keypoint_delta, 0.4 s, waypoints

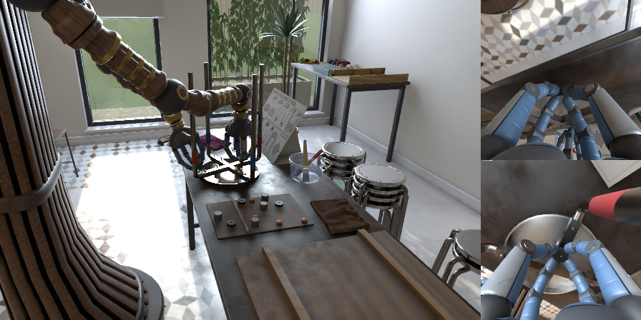R 4 616 1432, 0 100 0, 25 0 -97, 26, tips 0 -22 179, 23 0 178, 0 23 178, -22 0 178. L -188 650 1418, 38 92 -6, -54 27 80, 16, tips 0 18 179, 18 0 179, 0 -18 179, -18 0 179. Base. Camera 685, 0 40 92, 100 -1 0

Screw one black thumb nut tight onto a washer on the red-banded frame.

R500499500472500492528500507t500495500i505500500m500505500r494500500 L501504500495501504500499497t500500501i500500500m501498501r496501502 B500500500
